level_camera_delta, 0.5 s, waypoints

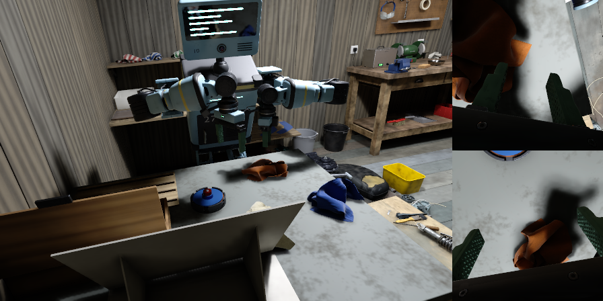R -8 373 866, 1 100 0, -62 1 79, 110. L 145 457 1061, -1 100 2, 37 -2 93, 47. Base. Camera 558, -3 42 91, 100 7 0

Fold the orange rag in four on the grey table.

R500500500 L494535497499444499500 B500500500
